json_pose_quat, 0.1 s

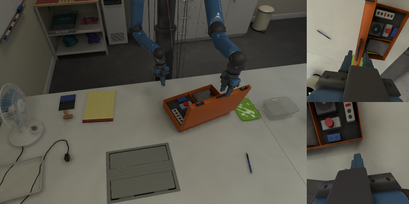R 364 -112 161, 33 8 -94, 24 -97 0, 0. L 697 160 360, -3 0 -100, -97 -25 3, 34. Base. Camera 1444 -364 1182, -67 11 -74, 17 99 0
{"right": {"position": [0.364, -0.112, 0.161], "rotation": [0.022, -0.978, -0.120, -0.171], "gripper": 0.000}, "left": {"position": [0.697, 0.160, 0.360], "rotation": [0.010, 0.789, -0.614, -0.010], "gripper": 0.034}, "base": [0.000, 0.000, 0.000]}

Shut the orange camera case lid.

{"right": {"position": [0.365, -0.112, 0.161]}, "left": {"position": [0.696, 0.160, 0.351], "rotation": [0.032, 0.788, -0.614, -0.026], "gripper": 0.021}}
